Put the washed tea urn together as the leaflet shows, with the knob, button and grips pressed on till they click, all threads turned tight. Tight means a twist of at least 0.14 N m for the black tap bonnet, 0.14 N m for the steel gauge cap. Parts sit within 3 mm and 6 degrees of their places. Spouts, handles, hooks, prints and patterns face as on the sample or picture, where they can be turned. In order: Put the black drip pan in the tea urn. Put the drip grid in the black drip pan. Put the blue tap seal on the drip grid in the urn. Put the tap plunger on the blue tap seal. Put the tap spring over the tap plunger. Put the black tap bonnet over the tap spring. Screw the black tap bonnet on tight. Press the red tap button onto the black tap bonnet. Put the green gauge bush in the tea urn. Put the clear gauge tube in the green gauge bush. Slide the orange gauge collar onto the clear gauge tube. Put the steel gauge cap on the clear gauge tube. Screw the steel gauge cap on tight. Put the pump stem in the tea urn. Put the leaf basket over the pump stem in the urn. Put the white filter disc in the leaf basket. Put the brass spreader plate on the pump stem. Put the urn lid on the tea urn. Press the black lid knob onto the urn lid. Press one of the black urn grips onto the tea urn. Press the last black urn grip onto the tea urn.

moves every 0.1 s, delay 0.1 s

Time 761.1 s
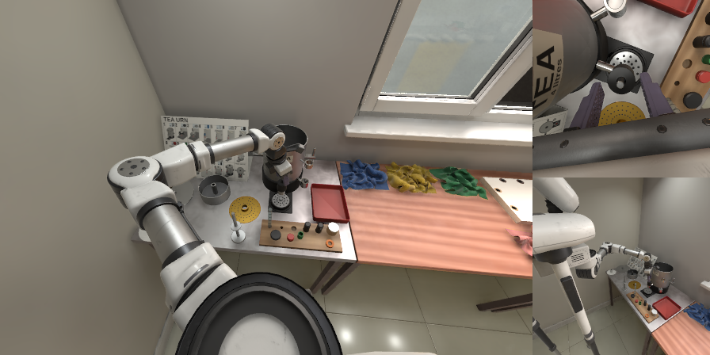C548 R516646376521597512548501412048e438577311

R495494472499489501495
R501508464499488502500
R506518459499487502500
R510527455498487502495
R512532454498487502495
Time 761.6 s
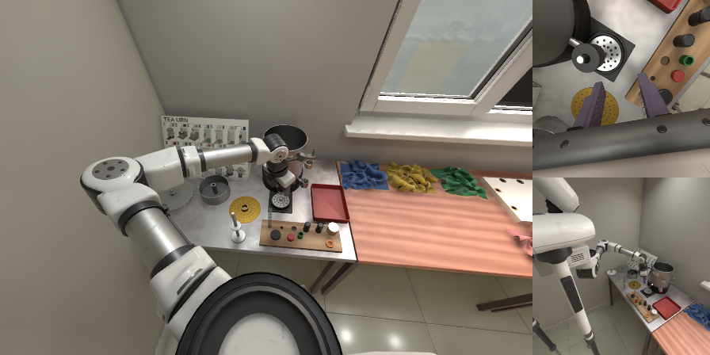C548 R516647360515598515564501424040e433572306

R513537455497488502496
R514539458498488502500
R513540461498489502500
R511539464498491501500
R508536470498493501500
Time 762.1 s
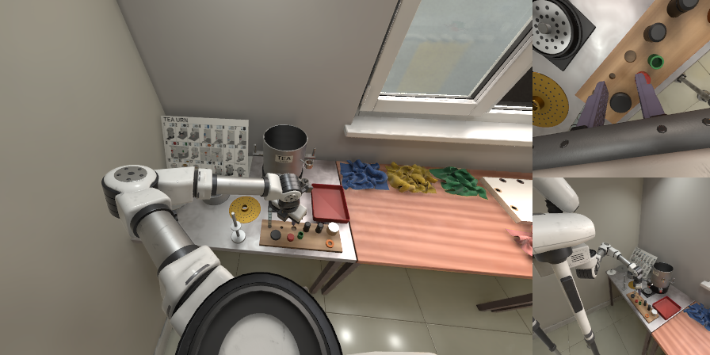C548 R523666339509599514578501438036e434580308

R505530478498495501500
R502519488499497501500
hold
hold
R500499500
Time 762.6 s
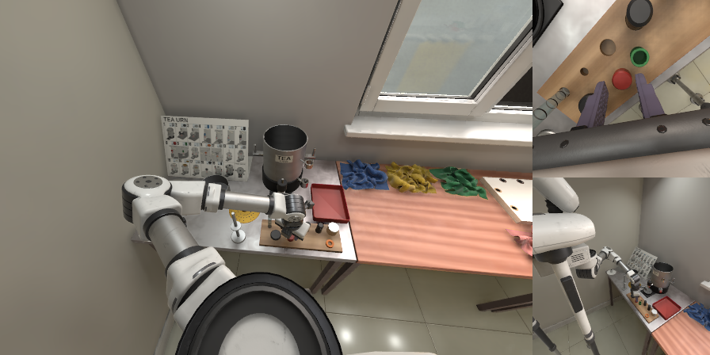C548 R525677332508599513582501443036e437589310

hold
R500504500
R500511500
R500516499499500500500
R501516499
R500512500500500500464
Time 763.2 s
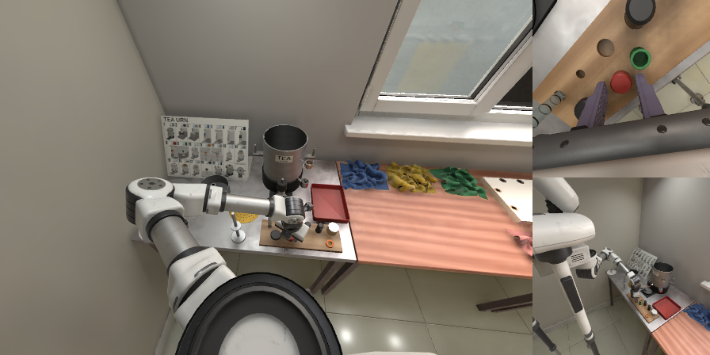C548 R525681332508599512582500443036e437591310

R500507500
hold
hold
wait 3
R500493500
R499484501
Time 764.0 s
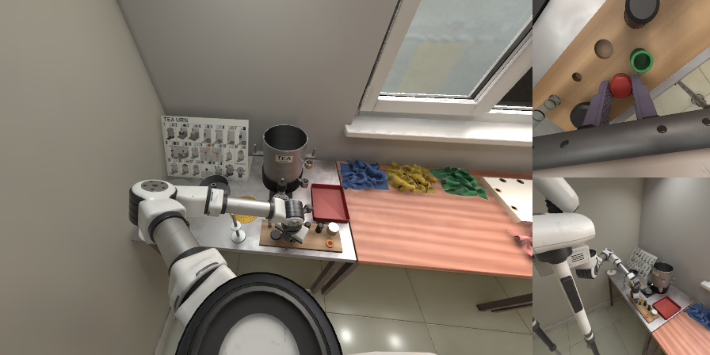C548 R525683332508599512582501443027e438593310

R496474505500498500500
R493469511500497500500
R492464520500495500500
R493462527500494500500
R493460534500492500500
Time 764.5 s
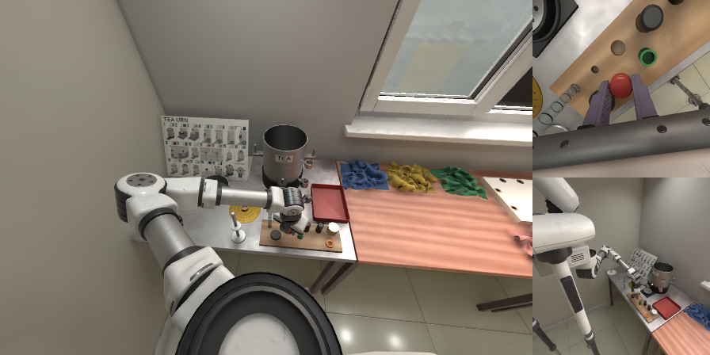C548 R523671336507599512584501446027e435585309

R494460538500491499500
R494461542501491500500
R494463543501491500500
R495466544500491500500
R495470543500491500500
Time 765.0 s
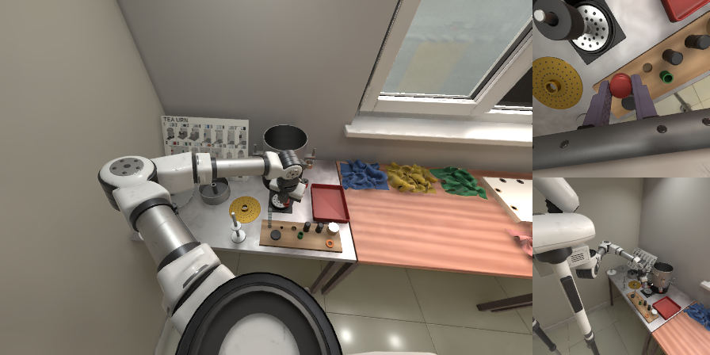C548 R519651354506599514591500459027e436574310

R497477541500492500500
R497485537500492500500
R497494531500493500500
R497500525500495500500
R499503514
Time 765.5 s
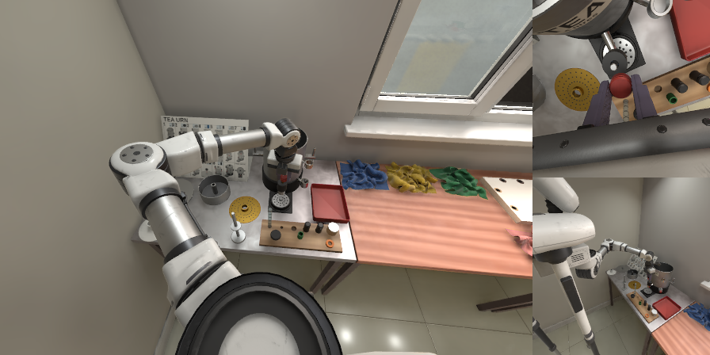C548 R517641374504599514596500473027e442570314

R500502505500499500500
hold
hold
R500505500
R500510500500500501500
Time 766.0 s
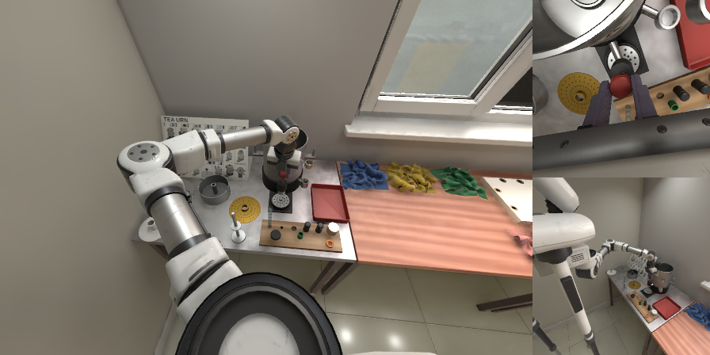C548 R517641377504599514597500475027e443571316

R500511500
R500508500
R500506500
R500505500
R500504500
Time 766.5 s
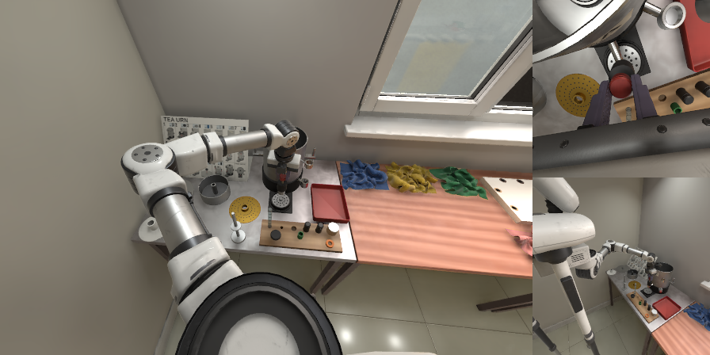C548 R517646377503599514597501475027e444573316

R500504499
R500506499
R500507500e498508499
R500505501e498507499
Re500502500
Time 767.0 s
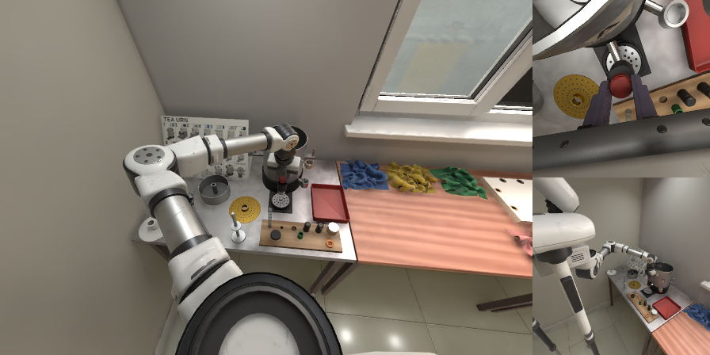C548 R517648377503599514597501475027e444574317

R500502500500500500500
hold
hold
R500506500
R500510500
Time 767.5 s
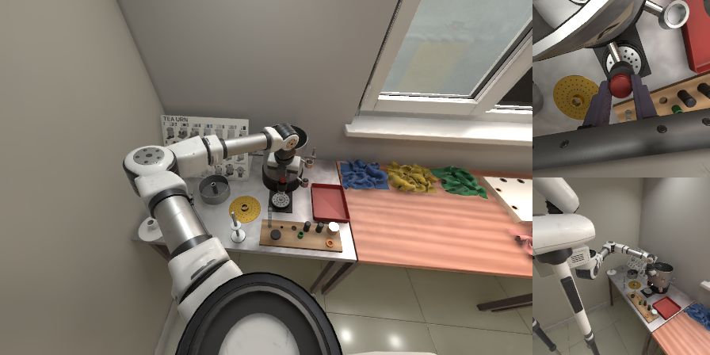C548 R517648377503599514597500475027e444574317

R500513500
R499516500
R499517500
R499515500
R499511499
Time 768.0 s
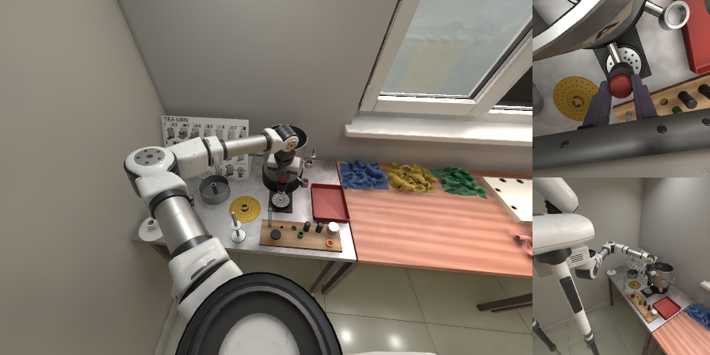C547 R517648378504599515597500475027e444575317

R499506499
R499503499
R500501499
hold
R500501499
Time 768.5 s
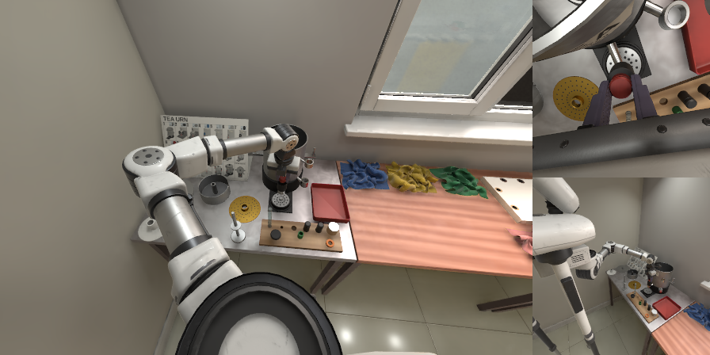C548 R517648377503599515597500475027e443574316

hold
hold
R499501500499500500510
hold
hold
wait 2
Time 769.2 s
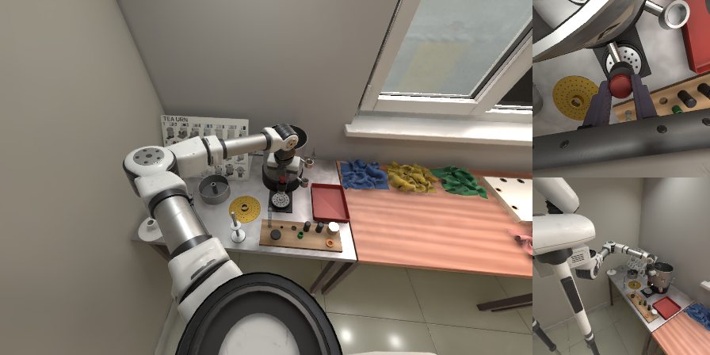C548 R517648377504599514597500475033e444575316

hold
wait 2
R501491500
R500484499501499500500
R499482493503497500500
R497488485505494499500
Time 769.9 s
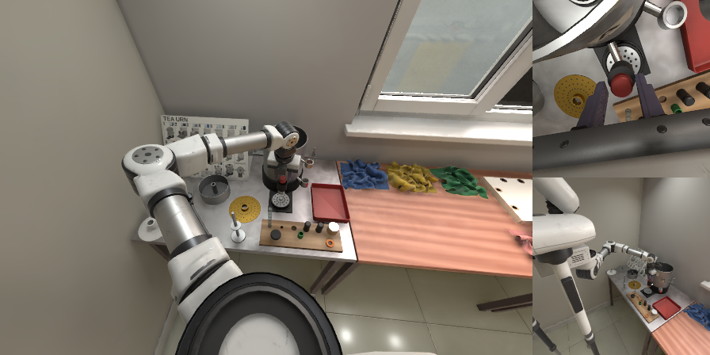C548 R517645377503599514597500475037e444573316

R499496477508491498500
R502504472510488498494
R506511468511486499500
R510516467512485499500e496508497
R513521466513485499500e503514504
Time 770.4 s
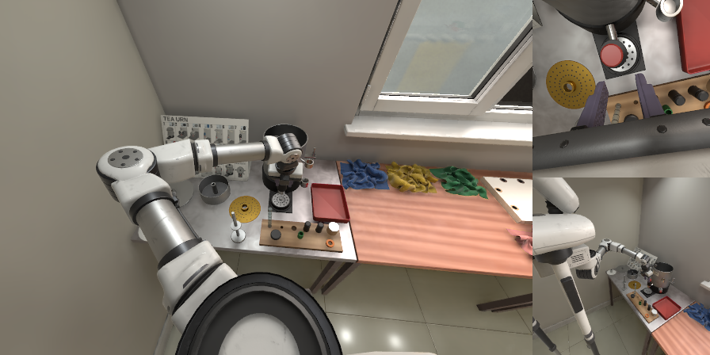C548 R517644366502596528600501491037e437570310

R515525466513485500500e509522511
R516527466513484501500
R517529468513484502500
R517529470513484502500
R517529471512485503500
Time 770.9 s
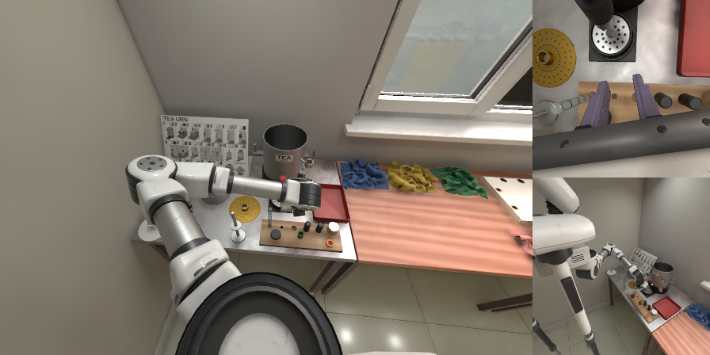C548 R525656349491587548598500518031e444581317

R515527473511486503500e553525528
R514525476510488504500e558513528
R511521481508490503500e554506522
R509517485506492503500e542511514
R505510492
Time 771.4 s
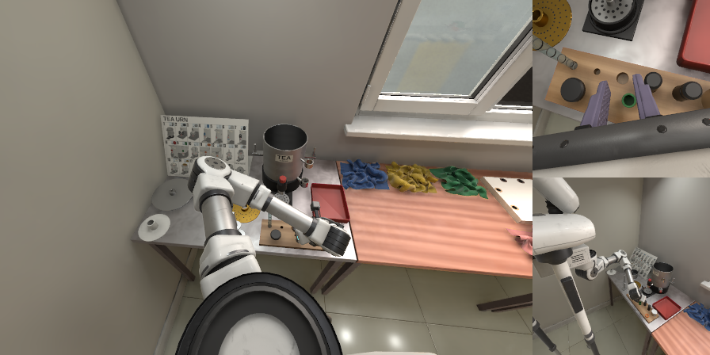C548 R532669337475576560592500539031e468593330

R502504497501498501500
hold
hold
hold
R500505500
R500511501500500499500
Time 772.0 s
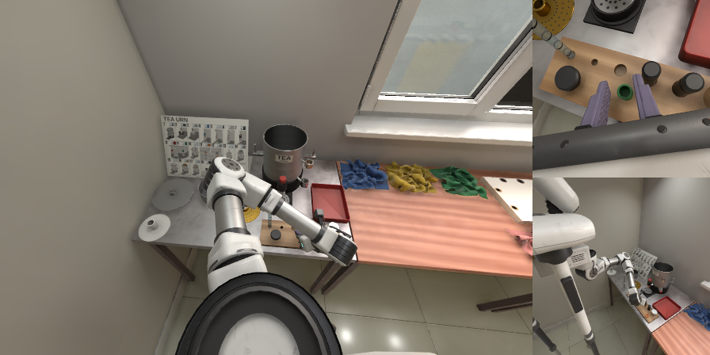C548 R534672335471574561590500543031e474595331

R500513500
R500511500500500500493
R501507500
hold
R500501500500500500493
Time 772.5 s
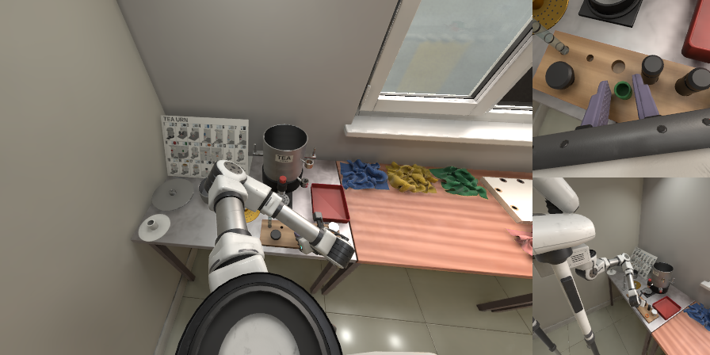C548 R534677335471574561590500543023e475598331

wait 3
R500500500500500500493
R500500500500500500504
hold
hold
R500493500
R499485501
R494477507
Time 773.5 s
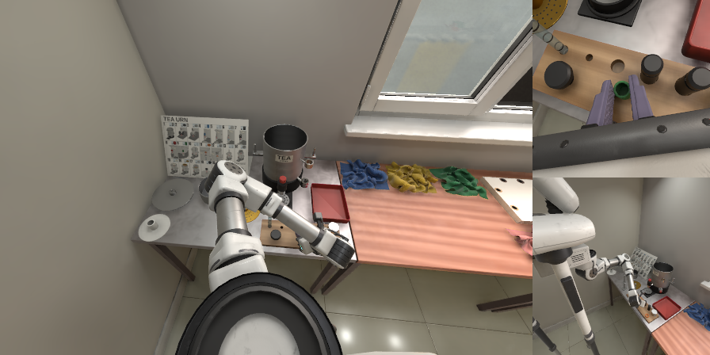C548 R534677335471574561590500543021e475598331

R491474514
R491472524
R496472532
R501472540
R506473545501501500500
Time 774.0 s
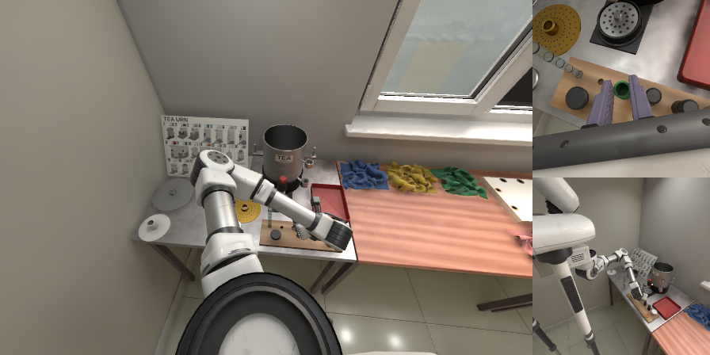C548 R531664343471574561590500543021e467587330

R511475549e501478502
R514478551e508480503
R516480551500500500500e510486504
R516484550e514490505
R515489546e515495505
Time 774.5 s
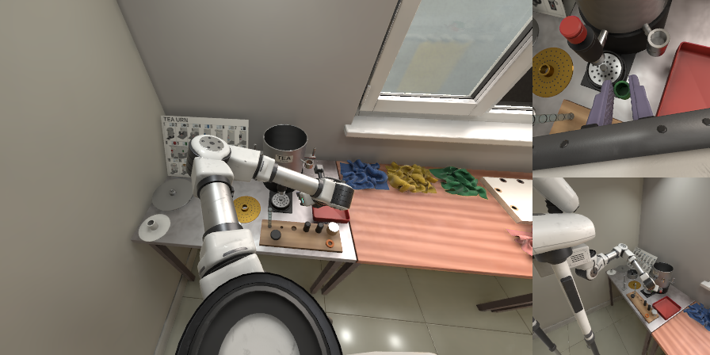C548 R536652367471573561590500543021e468577331

R514493542
R511500535
R508502529
R504504516500500500500
R502502506
